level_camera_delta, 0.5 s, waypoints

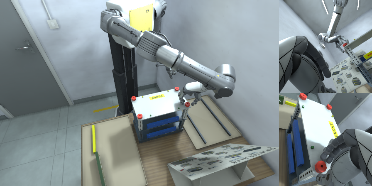R 247 593 514, 2 100 1, -92 1 39, 33, tips 15 26 134, 26 75 135, 7 75 135, -11 43 71. L 241 709 902, 17 42 -89, -8 91 41, 19, tips 12 -8 134, 22 -42 120, 5 -43 116, -11 -41 115. Base. Camera 871, -2 71 71, 100 2 0

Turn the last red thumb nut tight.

R499502499497373500501t500500500i500501500m500501500r500500500 L500500500500500500500t500500500i500500500m500500500r500500500 B500500500
